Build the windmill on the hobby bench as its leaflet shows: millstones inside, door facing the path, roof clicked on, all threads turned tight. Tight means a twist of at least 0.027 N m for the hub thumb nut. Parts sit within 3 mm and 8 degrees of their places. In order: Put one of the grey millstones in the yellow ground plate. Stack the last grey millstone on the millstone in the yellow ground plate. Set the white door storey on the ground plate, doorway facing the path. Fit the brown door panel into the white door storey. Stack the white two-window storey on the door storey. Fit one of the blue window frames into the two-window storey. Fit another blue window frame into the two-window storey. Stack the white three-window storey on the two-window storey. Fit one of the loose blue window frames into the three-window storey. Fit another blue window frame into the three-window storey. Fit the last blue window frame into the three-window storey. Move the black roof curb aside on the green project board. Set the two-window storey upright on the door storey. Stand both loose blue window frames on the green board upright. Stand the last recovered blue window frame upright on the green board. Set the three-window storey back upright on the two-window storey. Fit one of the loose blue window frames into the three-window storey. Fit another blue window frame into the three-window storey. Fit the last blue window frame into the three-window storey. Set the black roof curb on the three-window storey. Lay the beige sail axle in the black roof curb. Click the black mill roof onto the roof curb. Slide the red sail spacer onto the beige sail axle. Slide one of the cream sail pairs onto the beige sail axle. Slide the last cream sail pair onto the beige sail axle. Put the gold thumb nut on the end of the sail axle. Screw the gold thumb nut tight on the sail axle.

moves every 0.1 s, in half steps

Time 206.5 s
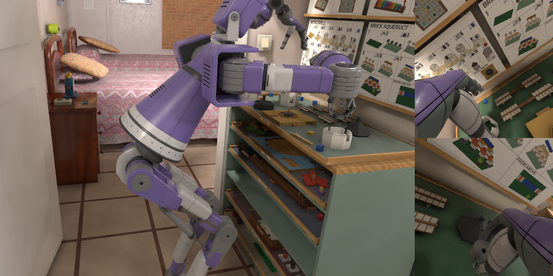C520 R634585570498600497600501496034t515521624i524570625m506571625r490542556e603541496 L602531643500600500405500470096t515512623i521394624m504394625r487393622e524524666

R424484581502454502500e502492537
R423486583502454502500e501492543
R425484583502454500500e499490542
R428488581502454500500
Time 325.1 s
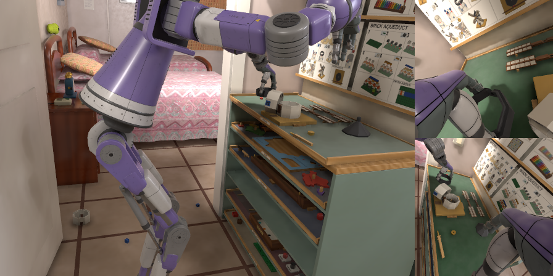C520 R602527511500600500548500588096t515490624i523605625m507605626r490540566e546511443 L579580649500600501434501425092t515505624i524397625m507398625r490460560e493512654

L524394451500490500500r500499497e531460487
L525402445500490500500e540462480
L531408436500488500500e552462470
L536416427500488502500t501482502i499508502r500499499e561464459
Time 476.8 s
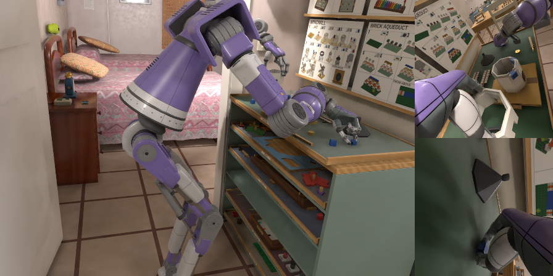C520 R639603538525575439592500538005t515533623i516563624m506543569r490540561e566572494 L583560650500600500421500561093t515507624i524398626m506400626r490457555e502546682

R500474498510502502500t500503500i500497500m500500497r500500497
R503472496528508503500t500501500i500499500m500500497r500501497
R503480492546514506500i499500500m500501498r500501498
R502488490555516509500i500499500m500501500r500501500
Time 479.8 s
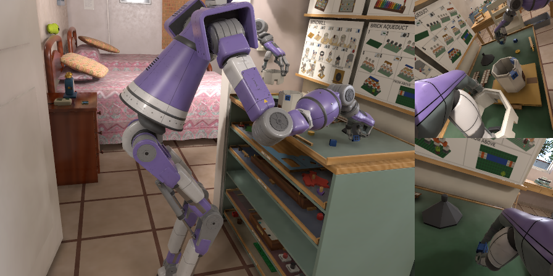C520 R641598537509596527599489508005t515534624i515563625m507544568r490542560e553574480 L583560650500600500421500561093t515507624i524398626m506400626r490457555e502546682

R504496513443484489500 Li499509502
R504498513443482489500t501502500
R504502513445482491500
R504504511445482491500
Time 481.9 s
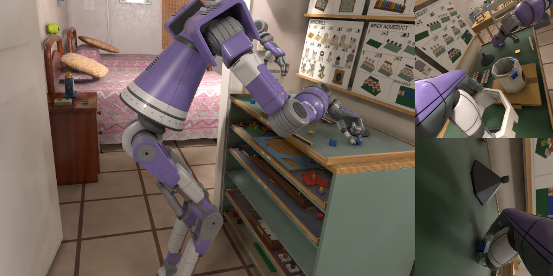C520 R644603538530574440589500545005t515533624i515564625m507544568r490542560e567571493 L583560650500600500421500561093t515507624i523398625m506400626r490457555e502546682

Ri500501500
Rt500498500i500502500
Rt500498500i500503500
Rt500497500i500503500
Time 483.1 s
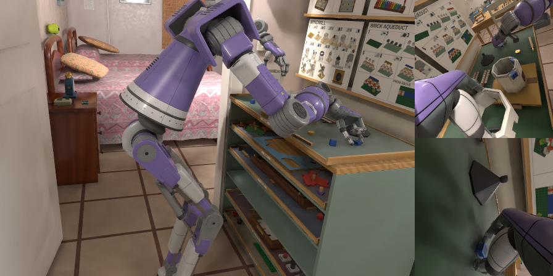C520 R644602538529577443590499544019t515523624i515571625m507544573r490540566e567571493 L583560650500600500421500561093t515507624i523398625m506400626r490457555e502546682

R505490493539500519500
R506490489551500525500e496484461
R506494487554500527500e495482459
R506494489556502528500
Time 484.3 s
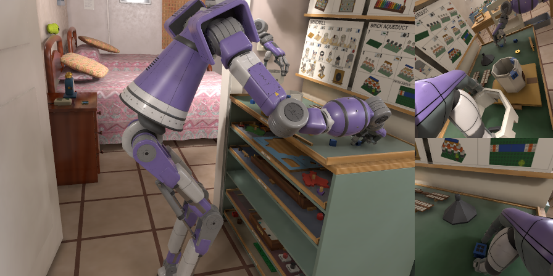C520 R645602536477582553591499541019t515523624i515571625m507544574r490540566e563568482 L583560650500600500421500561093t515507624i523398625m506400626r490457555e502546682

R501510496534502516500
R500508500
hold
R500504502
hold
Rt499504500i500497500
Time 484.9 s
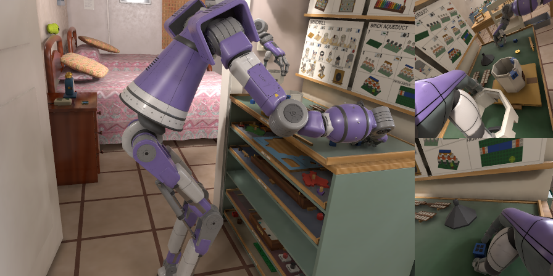C520 R646602536473574561591499541019t516523624i515571625m507544574r490540566e564569485 L583560650500600500421500561093t515507624i523398625m506400626r490457555e502546682

hold
hold
Rt499504500i500497500
Rt499504500i500497500
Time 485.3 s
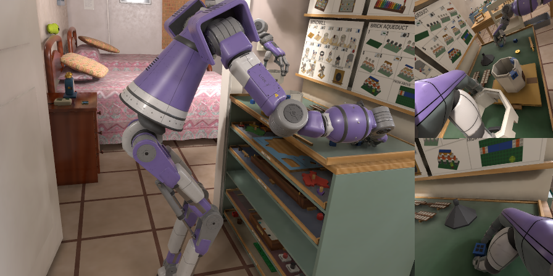C520 R646602536473574561591499541014t517526624i516567625m507544574r490540566e564569485 L583560650500600500421500561093t515507624i523398625m506400626r490457555e502546682

hold
Rt498505500i499497500
Rt498505500i499497500 Lt499483502
Rt498505500i500497501
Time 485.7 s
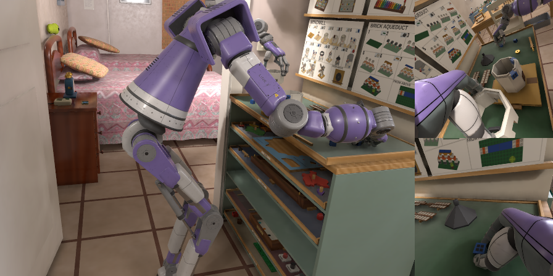C520 R646602536473574562591499541009t517530625i515564625m507544574r490540566e564569485 L583560650500600500421500561093t514506624i523398625m506399626r490457555e502546682

Rt498505499i500496500
Ri500499500
Rt499505498i500495498r500500499
Rt500508498i501491497m500500497r500500497
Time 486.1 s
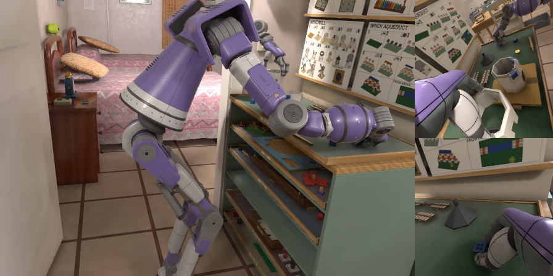C520 R646602536473574562591499541006t516533624i515563625m507544574r490540566e564569485 L583560650500600500421500561092t513506624i523398625m506399626r490457555e502546682

Rt501509498i502489497 Lt501483503
R498496502496498499500t500509498i501491498m500500497r500500497
R498482502495496495500m500500497r500500497
R497472504487490484500t500507498i501494498m500500497
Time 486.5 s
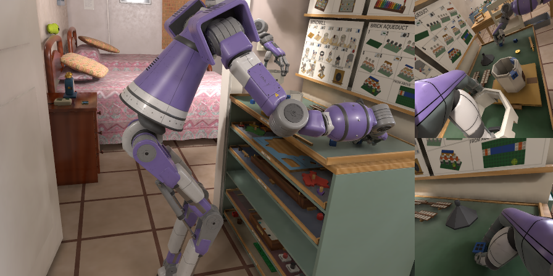C520 R645600536474576559591498542005t516533624i515561625m507544570r490540562e564569484 L583560650500600500421500561093t514507624i523398625m506399626r490457555e502546682

R495476505475484467500t500504499i500497499m500500497r500500497
R493484507466478458500t500503499i500498499m500500497r500501498
R492488509465474454500 Lt502482502
R492490509465474454500
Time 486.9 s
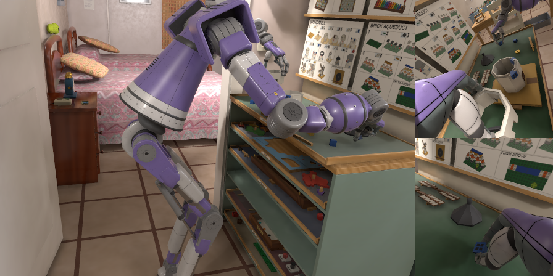C520 R645598536492593536579484559005t516533624i515562625m507544567r490541559e562568480 L583560650500600500421500561093t514506624i523398625m506399626r490457555e502546682

R490492509465474452500
R490494509465474454500
R490496509463474453500
R490498509463474451500t501503499m500500501r500500501
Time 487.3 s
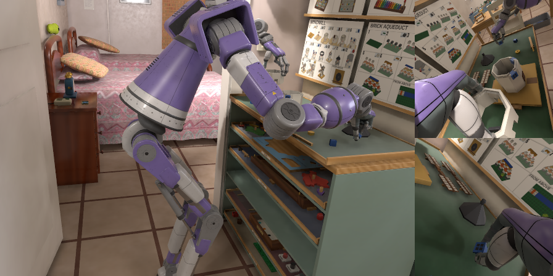C520 R644597537521597511560478577005t516533624i515562625m507544567r490541559e559567476 L583560650500600500421500561092t515506624i523398625m506399626r490457555e502546682

R489500508465474452500
R489502506465476454500
R491504507463474453500
R491504505465474454500
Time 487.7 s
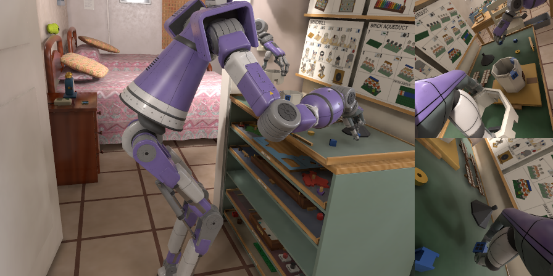C520 R643597538552585494537484591006t516533624i515562625m507544567r490541560e554567473 L583560650500600500421500561092t515506624i523398625m506399626r490457555e502546682

R491508505465474452500
R493512503470480461500
R495520503480486472500
R498518502490492486500
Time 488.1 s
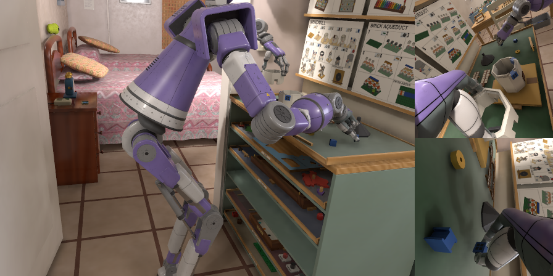C520 R643599539573568488522494597006t516533624i515562625m507544567r490541560e550569471 L583560650500600500421500561092t515506624i523398625m506399626r490457555e502546682

hold
R500502500
R500502500
hold
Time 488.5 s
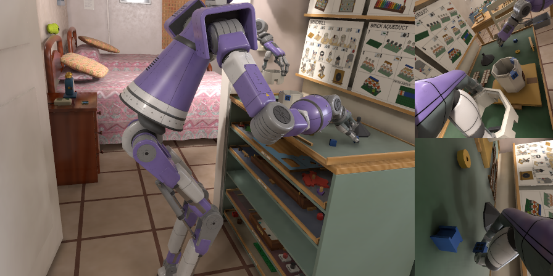C520 R643600538573567488521495598006t516533624i515562625m507544567r490541560e550569471 L583560650500600500421500561092t515506624i523398625m506399626r490457555e502546682

R500502500497500506500
R502502500495500515500
R504506501495500517500
R504510501
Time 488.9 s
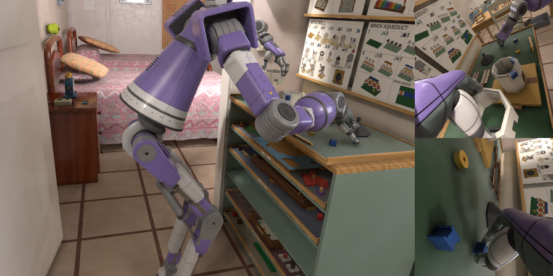C520 R643601538567573486522499598006t516533624i515562625m507544567r490541560e553567471 L583560650500600500421500561092t515506624i523398625m506399626r490457555e502546682

R500508502499500504500
hold
R500500500
hold
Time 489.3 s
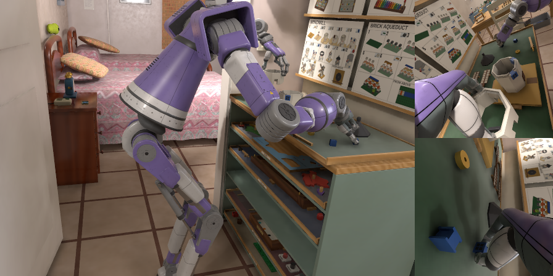C520 R643602539567573486522499598006t516533624i515562625m507544567r490541560e553567472 L583560650500600500421500561092t515506624i523398625m506399626r490457555e502546682

Lt499483502i500509502
Rt500502500i500498500 L503494492496498501500
Rt500501500i500500501 L509486481491492505500
Rt500499500i500501500 L515478468485488508500
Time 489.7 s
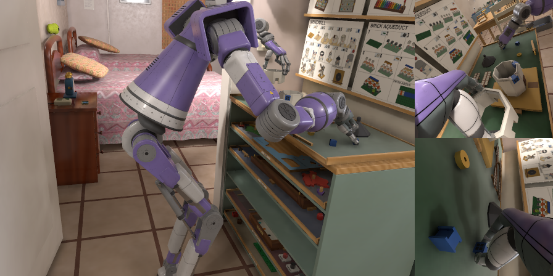C520 R643601539567573486522499598006t516532624i515563626m507544567r490541560e553567472 L584558647498600496419501558092t514506624i524398625m506399626r490457555e504546682

Rt500498500i500502500 L519474461480484509500
R498490500t500497500i500502499 L520472455478482511500
R492470501t500497500i500503500 L523470447474480510500t502483503
R489454502503502505500t500491500i500509500m500500502r500499502 L524472443472478510500
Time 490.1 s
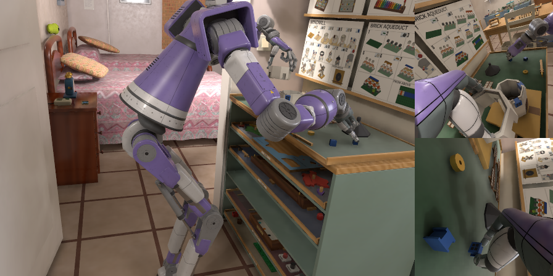C520 R642599539567573486522499598010t516530624i515565625m507544568r490541560e554566471 L588553638493598481413503549092t514506624i524398625m506399626r490457555e512547679

R489452502510506514500t499486500i499514500r500499504 L522476441472476512500
R492452499520512528500t499482500i500518500r500499504 L522482439469476513500
R491454494530520539500t499486500i500512500m499499505r500500504 L523484437470478511500
R491454490535524546500 L520488438470478511500
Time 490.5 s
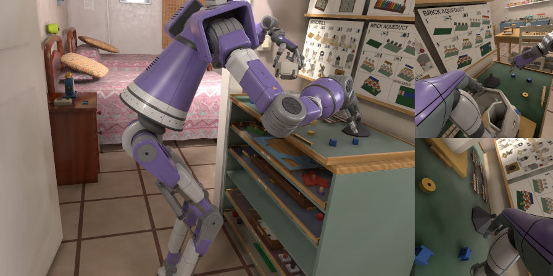C520 R639589538548587493533489594037t515511624i515584625m506544572r490540565e557563470 L593549623490590457405504531093t515507624i524398625m506399626r490457555e518550675

R492456489537524549500 L519488436470478511500
R492458489537524549500 L519494436470476511500
R490460486536526551500 L521498435468476511500
R490464486536524551500 L519502436468478511500
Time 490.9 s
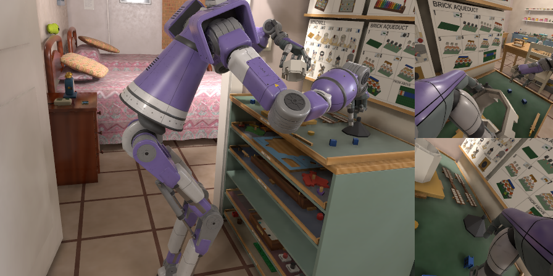C520 R636580537515598512555482582040t515509624i515584625m506543574r490541566e560560469 L597547608491577437401500514093t515507624i524398625m506399626r490457555e522555670

R490464484537524549500 L519502436468478511500
R490466484537524549500 L519506434469478513500
R490468484535526548500 L519508434467478513500
R490468484535526548500 L519510434468478511500
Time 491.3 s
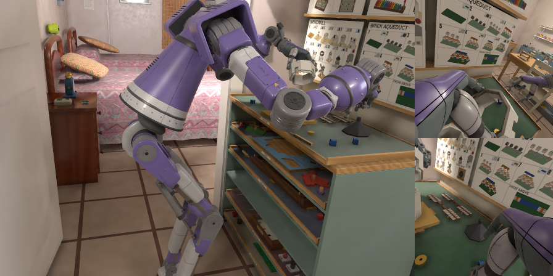C520 R633573535486592538574485565040t515509624i515584625m506543574r490541566e560559469 L601548594496560420400492499093t515507624i524398625m506399626r490457555e525562663

R488470484537524549500 L519512436468478511500
R487472484537524549500 L521514437468480511500
R486474486537524549500 L521518435468480511500
R486476486535524548500 L523518435470480511500
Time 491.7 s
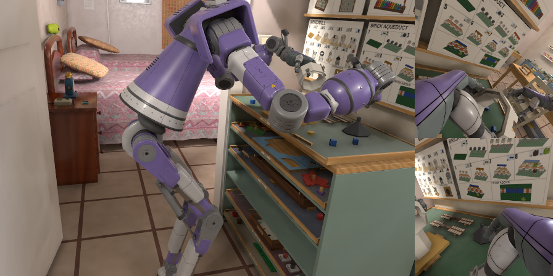C520 R629566532466569564588498548040t515509624i515584625m506543574r490541566e558559468 L606550580505540409402482487093t515507624i524398625m506399626r490457555e526571653

R486476486535524548500 L521518435469480513500
R486476486537524549500 L523518437467478513500
R486478488537524549500 L524520439467478513500
R486480488537526549500e468524497 L524520441468480511500e491536432
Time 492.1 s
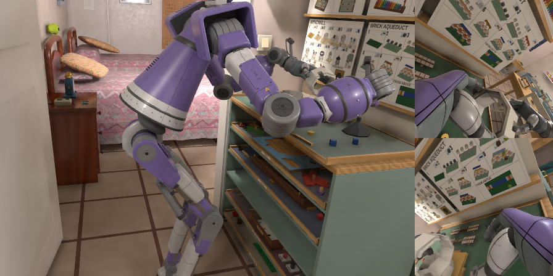C520 R626560530461536585592519534040t515509624i515584625m506543574r490541566e553562466 L611553567516519403407469479093t515507624i524398625m506399626r490457555e525580638

R486482489535524546500 L521516449472482510500e494522450
R487488492533522544500 L517512458474484510500e496514465
R491492494532520542500 L516512464476484510500e498510473
R494498497523514530500 L510508475485488508500e499506482
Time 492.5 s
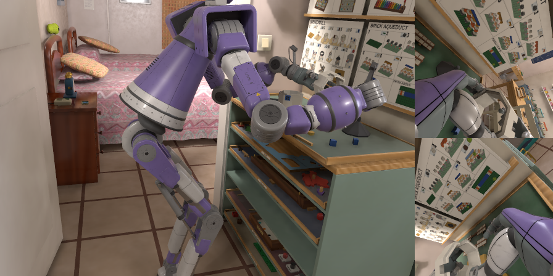C520 R624556529469504595588540527040t515509624i515584625m506543574r490541566e546566466 L615556558526503404413458475093t515507624i524398625m506399626r490457555e524583630

R496500499512508514500 L506504487e500502490
L502500498498498500500e498500498
hold
hold
Rt500499500i500501500m500500501
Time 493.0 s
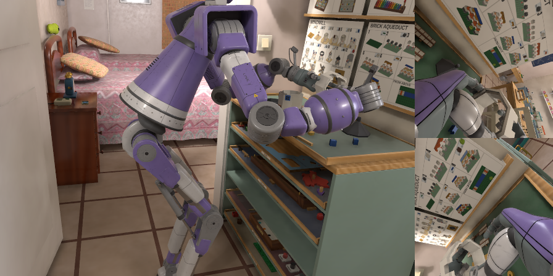C520 R624556529471500596587542526040t515509624i515584625m506543574r490541566e544568466 L615556557528502404413457474093t515507624i524398625m506399626r490457555e524584629

Rt500495501i502507501m500501512
Rt500488501i505511501m499513534
Rt500482499i507518499m499544547
Rt500484498i506512499m500558538
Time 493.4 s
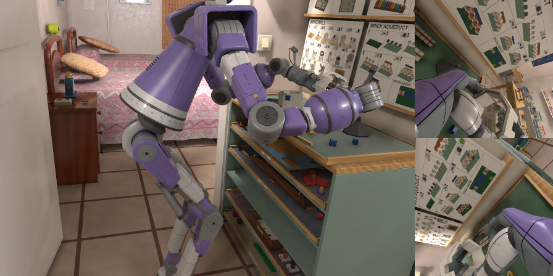C520 R624556529471500596587542526074t515494625i521599626m505567617r490541566e544568466 L615556557528502404413457474093t515507624i524398625m506399626r490457555e524584629

Ri504510498m502549517
Rm501526502
Rm501510499
Rm500504500
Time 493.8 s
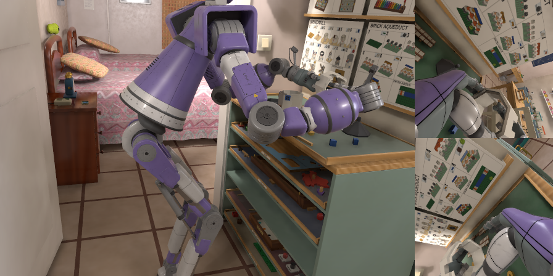C520 R624556529471500596587542526096t515488623i523606624m506606625r490541566e544568466 L615556557528502404413457474093t515507624i524398625m506399626r490457555e524584629

hold
hold
R496500510502500502500
R491502527506502503500
R487504540508502501500
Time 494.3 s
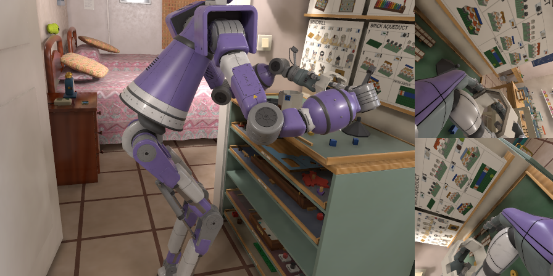C520 R623556533472498596587542527096t515488623i523606624m506607625r490541566e544569467 L615556557528502404413457474093t515507624i524398625m506399626r490457555e524584629

R486506546510504502500
R487504542
R488502535
R492498523
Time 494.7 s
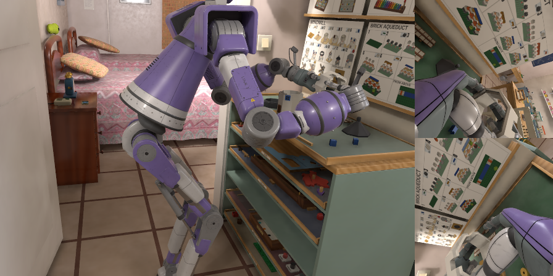C520 R620557541473494596587542527096t515488623i523606624m506607625r490541566e542572470 L615556557528502404413457474093t515507624i524398625m506399626r490457555e524584629

hold
hold
R500500500
R498500510502500500500
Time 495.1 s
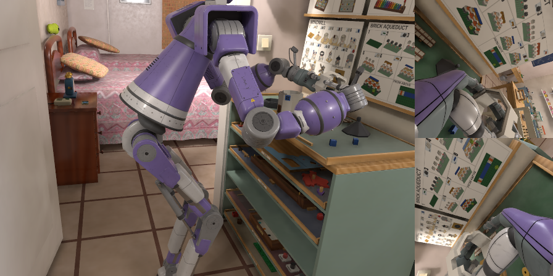C520 R620556542473494596587542527096t515488623i523606624m506607625r490541566e541572470 L615556557528502404413457474093t515507624i524398625m506399626r490457555e524584629

R495500519
R492498521
R493498517
R496500510
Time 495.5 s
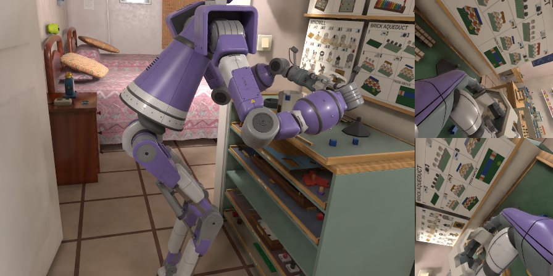C520 R619556546473493596587542527096t515488623i523606624m506607625r490541566e541573471 L615556557528502404413457474093t515507624i524398625m506399626r490457555e524584629

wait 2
Rt500507501i500497501m500497500
Rt500509501i500495501m500495500
Rt500508501m500495500
Rt500501501i500499500m500495500
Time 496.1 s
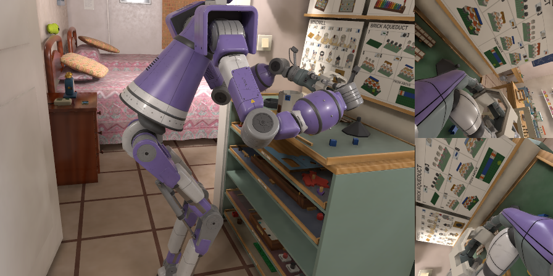C520 R619556546473493596587542527094t515493624i523602625m506602625r490541566e541573471 L615556557528502404413457474093t515506625i524398625m506399626r490457555e524584629

R502500500m500495500
Rt500507501i500497501m500499500
Rt501516502i500494501m500498500r500500498
Rt501522502i500491502m500495501r500500497
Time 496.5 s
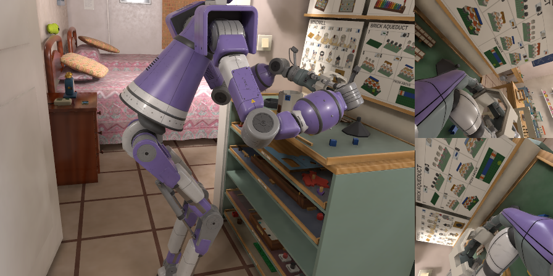C520 R619556546473493596587542527093t515493624i523602625m506601625r490541566e542573471 L615556557528502404413457474093t515506625i524397625m506399626r490457555e524584629

Rt500521502i500491502m500492501
Ri500490502r500500497
Rr500500497 Lt500484502i498510503m501509501
hold
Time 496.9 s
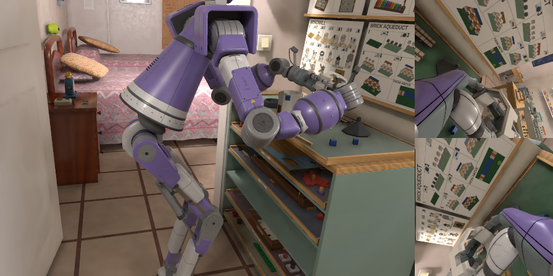C520 R619556546473493596587542527092t515494624i524601625m506601626r490541562e542573471 L615556557528502404413457474093t515505625i524397625m506398626r490457555e524584629

Rr500500497
Lt501489501i499509502m500507500
Lt500496501i500503501m500502500
Rt501519502i499491502r500501498 Lt500501500i500499500m500499500e504494515
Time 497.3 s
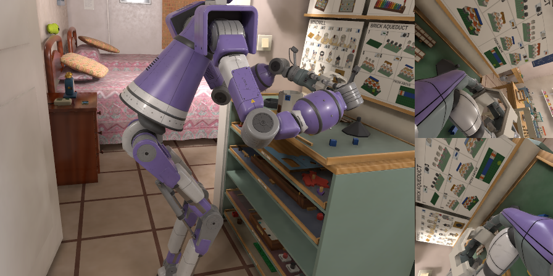C520 R619556546473493596587542527092t514494624i524601625m506601626r490541559e541573471 L615556557528502404413457474095t514506624i523395625m506397625r490457555e524584629

Li500498499m500499500
Lt500501500m500499500e507490521
Rt502519502r500501498 L496500510m500499500
L494500521
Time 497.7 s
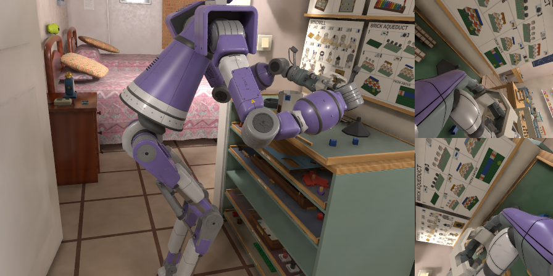C520 R619556546473493596587542527092t515494624i524601625m506601626r490542556e542573471 L615556559528502404413457474096t514508624i523396625m506396625r490457555e525582633

L490500535502502500500e486500522
L486498548506504499500i500497499m500501500e484494536
L479488565517510495500t501502499i501496499r500501502
L474476581530518491500t501503499i501498499m500501500r500501505
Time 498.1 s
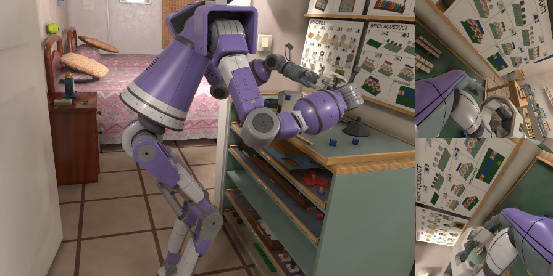C520 R619556546473493596587542527092t515495624i523602625m506601626r490542556e542573471 L611554570523510403411461475096t514508624i523395624m506396625r490457556e522580641

L467470590538522488500m500499500r500501505
L462468595542524489500m500499500r500501505
L460470597542524489500r500501505
R498500502498498500500 L457474598543526487500r500501505
